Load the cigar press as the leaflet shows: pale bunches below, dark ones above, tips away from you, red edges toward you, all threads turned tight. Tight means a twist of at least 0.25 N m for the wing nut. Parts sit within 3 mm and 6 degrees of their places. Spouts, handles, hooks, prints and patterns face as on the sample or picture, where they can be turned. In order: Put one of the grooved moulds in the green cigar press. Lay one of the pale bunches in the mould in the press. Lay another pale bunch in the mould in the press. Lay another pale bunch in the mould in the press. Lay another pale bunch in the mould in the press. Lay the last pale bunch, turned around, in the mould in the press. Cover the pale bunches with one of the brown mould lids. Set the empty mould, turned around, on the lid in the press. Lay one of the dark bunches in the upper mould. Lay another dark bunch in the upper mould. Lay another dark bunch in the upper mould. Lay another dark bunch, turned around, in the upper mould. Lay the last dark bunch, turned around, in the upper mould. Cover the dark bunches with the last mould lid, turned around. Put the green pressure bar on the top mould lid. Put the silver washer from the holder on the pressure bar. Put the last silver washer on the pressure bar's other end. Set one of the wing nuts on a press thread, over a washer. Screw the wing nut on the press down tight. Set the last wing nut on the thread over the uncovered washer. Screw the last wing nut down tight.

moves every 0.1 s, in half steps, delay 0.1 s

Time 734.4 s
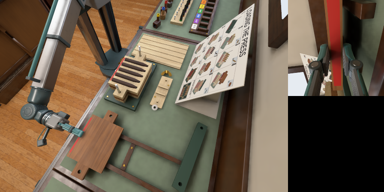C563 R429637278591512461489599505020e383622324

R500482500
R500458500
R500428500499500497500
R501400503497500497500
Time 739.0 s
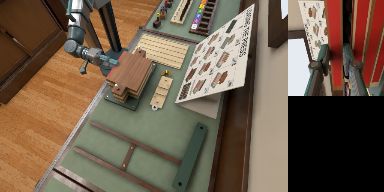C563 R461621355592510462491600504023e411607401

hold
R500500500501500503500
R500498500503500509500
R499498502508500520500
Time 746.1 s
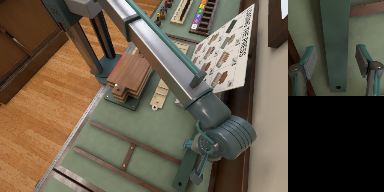C563 R542634260496600492414501551062e531576286

R497534497
R499526497
R500516500
R500508500499500502460
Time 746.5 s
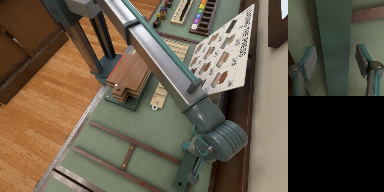C563 R541639260496600492414501551062e530581286

R500502500499500502460
R500500500500500500460
hold
R500500500500500500460
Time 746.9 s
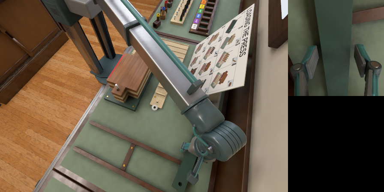C563 R541640260496600492414501551052e531582286

R500500500500500500460
hold
hold
R500498500
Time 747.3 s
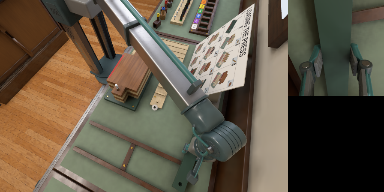C563 R541640260496600492414501551040e531582286

R500488500
R500472500500498500500
R500434500500494500500
R497398503502490501500
R490370511503486499500
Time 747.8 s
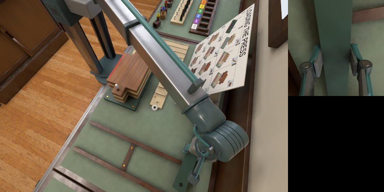C563 R541638260496600492414501551040e530579286

R482364524504484499500
R466378546504482499500
R451400566504480499500
R434430592504480499500
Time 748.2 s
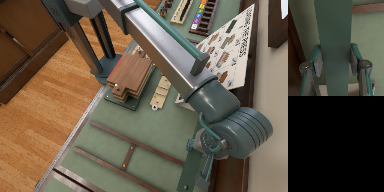C563 R539618262497600494410500543040e528562288

R421452609504480499500
R409468624504480499500
R403476631507480498500
R399480636507480498500
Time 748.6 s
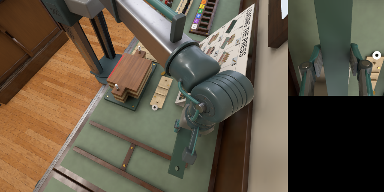C563 R528609278498600495406500533040e517554302

R399484636507480498500
R402486634504482499500
R406486627504482499500
R422486605503486499500
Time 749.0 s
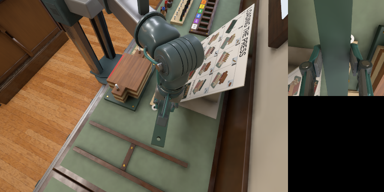C563 R513607299500600498403500523040e501552322

R441488578503488499500
R466492546
hold
R495496509
